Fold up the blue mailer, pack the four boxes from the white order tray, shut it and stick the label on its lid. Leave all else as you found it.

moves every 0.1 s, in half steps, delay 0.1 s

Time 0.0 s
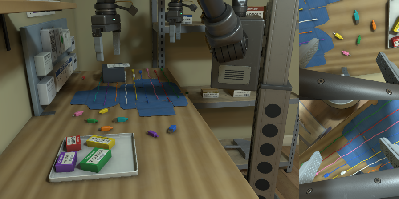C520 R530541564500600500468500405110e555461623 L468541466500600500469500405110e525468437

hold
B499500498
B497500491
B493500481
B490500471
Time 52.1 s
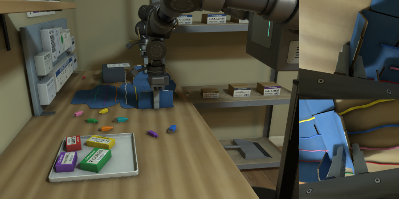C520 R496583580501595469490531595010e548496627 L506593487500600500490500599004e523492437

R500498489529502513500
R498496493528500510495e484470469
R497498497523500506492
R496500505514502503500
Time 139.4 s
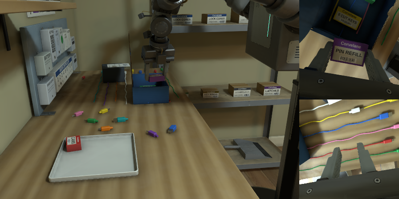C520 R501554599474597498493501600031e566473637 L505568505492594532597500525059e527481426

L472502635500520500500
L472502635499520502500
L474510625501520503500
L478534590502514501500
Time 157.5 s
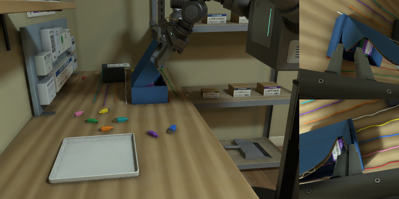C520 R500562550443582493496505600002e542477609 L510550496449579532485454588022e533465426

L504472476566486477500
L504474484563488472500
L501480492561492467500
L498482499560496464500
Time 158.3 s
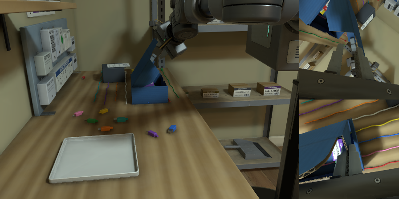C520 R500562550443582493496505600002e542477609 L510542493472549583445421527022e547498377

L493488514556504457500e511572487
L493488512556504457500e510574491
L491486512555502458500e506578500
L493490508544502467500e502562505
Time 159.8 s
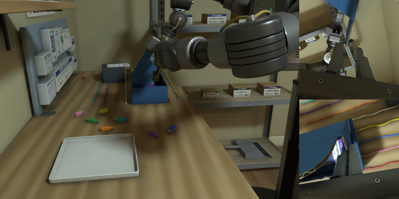C520 R500562550443582493495505600002e542477609 L507538496487507599416446493022e550520374

R500502500498498499490 L497504525499500504497
L497508550500500506500
L495508566
L493506561499500502481
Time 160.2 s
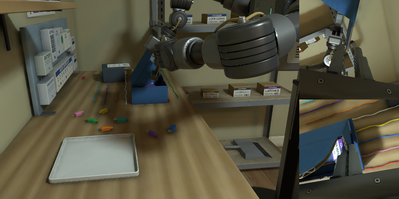C520 R500562550443582493495505600002e542477609 L507539504487507599418443493019e545522380

L495502538
L498502516
hold
R499502496498498499520 L498502506
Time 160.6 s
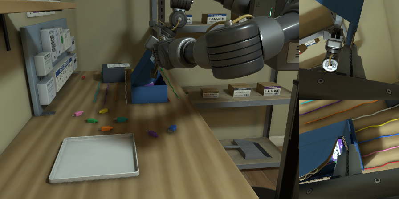C520 R500562551443582493496505600002e542477609 L507540508487507599418443493002e543523383

hold
R501502496
hold
R504494499498498499500
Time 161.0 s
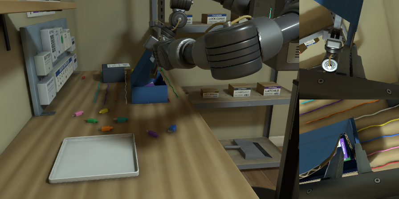C520 R500562550443582492495506600022e542477609 L506540509487507599418443493002e542523383

R518468504489494496500
R529440513478494490510
R523430530472504483500
R507438541475518476517
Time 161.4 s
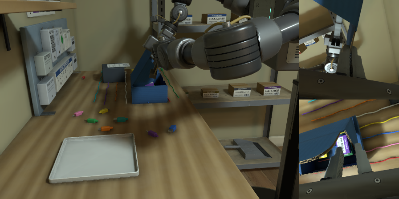C520 R504555551447583483493515599030e547476617 L506540509487507599418443493002e542523383

R493448544477528470500
R490452539479532471504 L500504500499500504500
R495468519482534472500e518482509 L506510500497500525500e500498500
R499482496485534476504e498480482 L515518501496502547500
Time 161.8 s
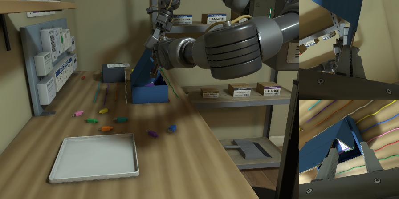C520 R503544560460589478519531593044e558472629 L507540509486507599421439493002e542523383

R501492479489536477500 L519524500493502559500
R499490472489536479506 L521526501492502563500
R499488468489536479500 L522532504491504565500
R500488466486534480506 L520536509491504565500
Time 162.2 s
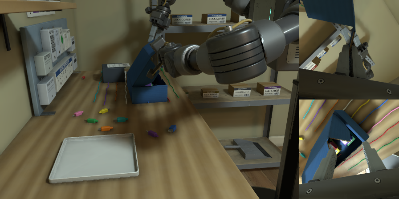C520 R504543557468593481543532584050e555470624 L510543508482504598448415494004e544525382

R502490465486534480500 L519536513489504566500
R504494461486534480506 L518536515489504566500e495518513
R506498453487534478500 L516532514491504567500e493514514
R508502448487532478505 L512534513491504567500
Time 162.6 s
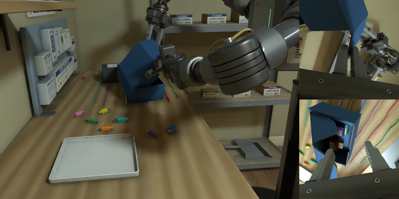C520 R504542553476595481568530567057e552468619 L513549508482500598488401498008e545530382

R509512439488532481500 L508532513491504567500
R510520431490532481505 L503530516491502567500
R516532421490530480500 L500528519491502567500
R519540411492528480500 L495524519491502567500
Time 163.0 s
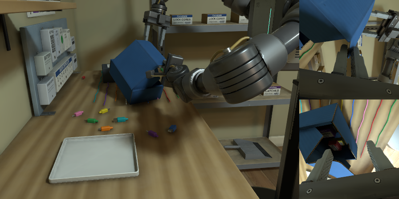C520 R504543544482596481589524539066e546470610 L516557507483496598536407503010e547536383

R526548405493526478500e458524429 L490520522491502567500
R528550404493524478503e459526426 L486518522493500568500
R530552406494524476500 L482518519492496563500
R531548409493520478500 L482516521491498561500e479504529
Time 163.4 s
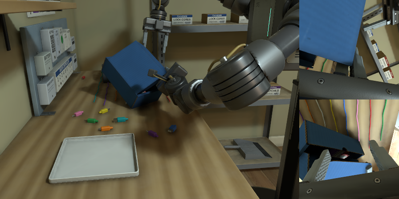C520 R505549532486597481597517516074e541472602 L516563507486492599569428504003e546539384

R528538434493508483500 L484502520493498542500e479494522
hold
R521522465497482490506
R509514482498486493510
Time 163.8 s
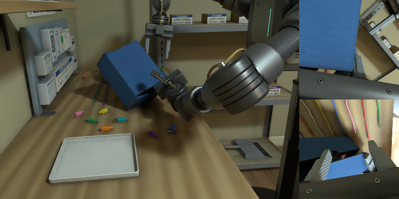C520 R508553524490597480599511504070e537476595 L513566507482491598582443510003e547542386

hold
hold
hold
R502506488500492500490
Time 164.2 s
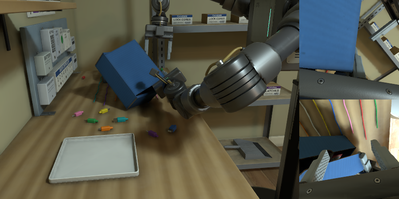C520 R508554523492597479599509505079e537477594 L513565508481492598581442511003e546541387

hold
hold
hold
hold
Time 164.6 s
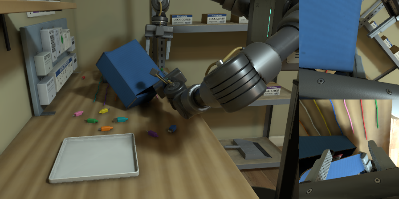C520 R508554523492597479599509505069e537477594 L513565508482492598582443510003e546541387

R515476524499484496491
R527446561500474494482 L505490517496510505500
R529424591502470494500e551438572 L499490508498512493500
R526428603503470497495e560430569 L498486495503512480500
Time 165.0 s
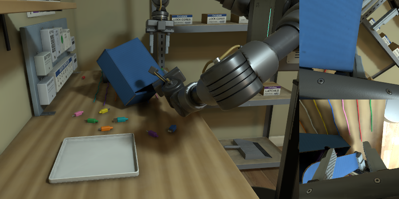C520 R512545533497598479598506517051e542471603 L514564509488493599581442506003e544539388

R510440608505464504500e561442567 L498486487503518474500
R493454612505458510497e558464570 L497490486501522473500
R476468619507454517500 L495494490498524471500
R468476624504452523497 L492494497494526470500
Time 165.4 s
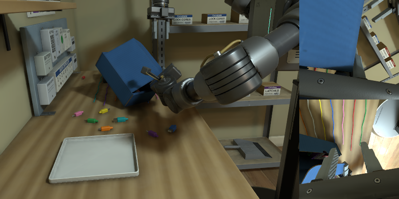C520 R512536552498598480592510539043e551463613 L513562507498493600571430496003e543537388

R466478624506450525500 L493492502492526469500
R469480614506454524500 L494492504490526469500
R480486573505468517500 L495490507488526468500
R492494529 L496488511487526470500
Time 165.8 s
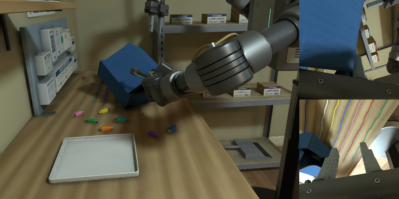C520 R506532576488598481571522567040e563463628 L512560508517498599550414490003e539533392

L495486513487526470500
L497484514490524469500
L499482515490524469500
L500484517490524469500
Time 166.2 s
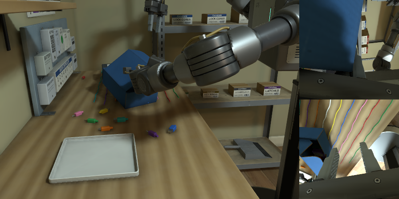C520 R506532576488598482570522568040e563463628 L511558510531501595530405491003e535530397

L502484518492524469500
L502486518493522472500
L503484514495520473500
L507484511494520475500
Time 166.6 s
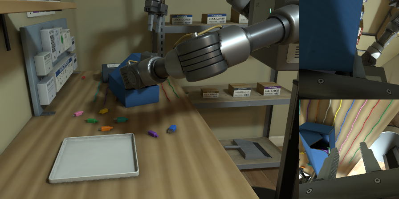C520 R506532576487598482570522568040e563463628 L511555514546499589508400495003e531530405

L511484506500520477500
L513482498506520479500
L513480494508518477500
L513480492508518477500
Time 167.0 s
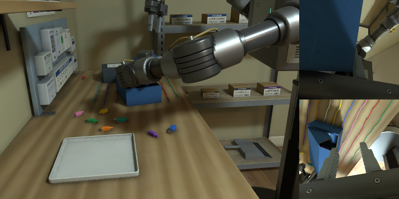C520 R506532576488598482570522568040e563463628 L513552514557492582491400496003e530533412

L513480492508518477500
L513480494507520479500
L510480495507518479500
L510482495506518479500
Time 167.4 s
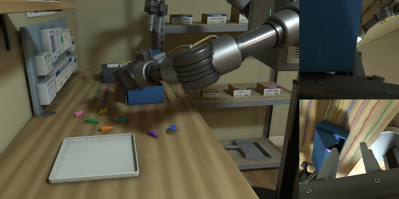C520 R506532576488598482570522568040e563463628 L515548513564480574475403495003e530538416

L508488496505512485500
L505494498
hold
hold
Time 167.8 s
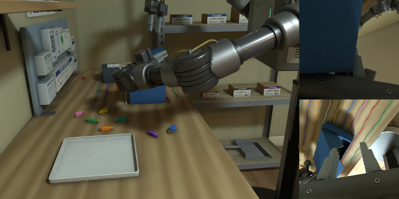C520 R506532576488598482570522568040e563463628 L516546512567473569467406495003e530542419

hold
hold
hold
R502498501 L503498499
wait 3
L500498500502500501510
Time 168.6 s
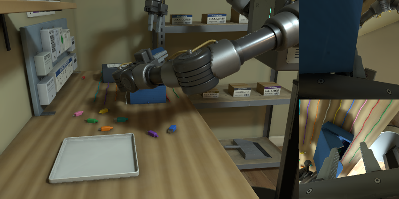C520 R506532577488598482570522568040e563463628 L516546512567473569467406495003e530542419

hold
hold
hold
L499500502496488499500
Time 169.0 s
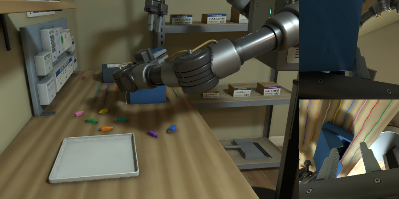C520 R506531576487598482570522568040e563462628 L516546512567473569467406495013e530542419

L497500503488468498500
L496500501481452495500
L492500497478446496500
L491502497479444494500e542492407
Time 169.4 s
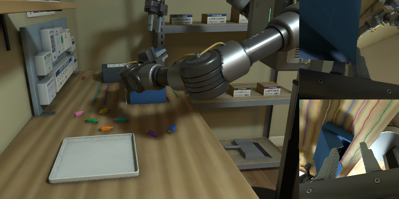C520 R506531576488598482570522568040e563463628 L515546512546480587466406496013e536543404

L487500500478444496500e541488417
L485498499478446490500e539488429
L481492495478448484500
L475486493478448479500
